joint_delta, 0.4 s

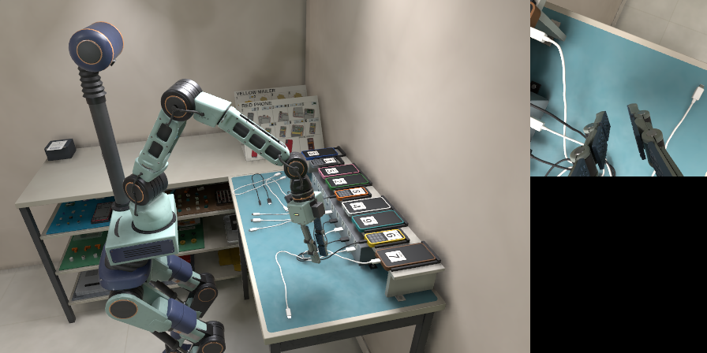R joints 39 28 12 99 -22 39 41, 515 -313 123, 18 -25 -95, -81 -59 0, 28. Torso joints 291. Base. Camera 191 -1113 871, 18 85 -49, 97 -23 -4

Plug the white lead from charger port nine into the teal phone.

R459507398522498507708500 B500500500
